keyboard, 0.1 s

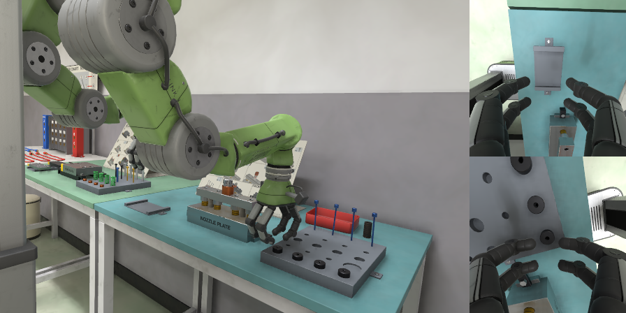R 108 278 698, 0 100 0, -82 0 -58, 29, tips 18 -23 130, 18 23 131, -18 22 130, -18 -22 130. L -291 171 1043, 0 100 0, 63 0 78, 54, tips 18 35 147, 18 -35 147, -18 -35 147, -18 35 146. Base. Camera 299, 1 12 99, 100 -6 0

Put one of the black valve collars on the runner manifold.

R> f4
